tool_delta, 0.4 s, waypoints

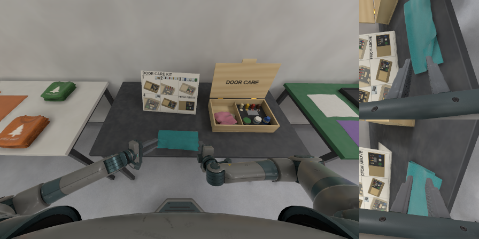R 123 698 347, -8 61 79, -1 79 -61, 27. L -147 700 364, 57 50 65, -7 82 -57, 31. Base. Head 0 52. Camera 770, 0 79 62, 100 0 0

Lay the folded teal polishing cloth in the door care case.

R485494508485500522508 L498500494 B500500500
